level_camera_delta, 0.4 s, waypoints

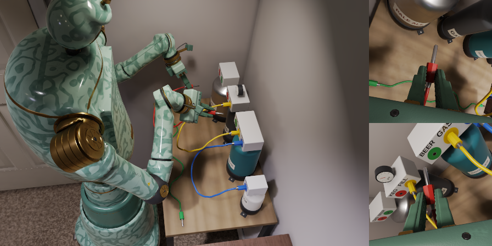R 101 930 783, 73 63 27, -14 52 -84, 15. L 25 1009 1000, 47 85 -24, 24 -38 -89, 15. Base. Camera 1998, 1 79 62, 100 -1 0

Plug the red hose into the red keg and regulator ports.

R513514592493470508485 L542503532532511490485 B500500500
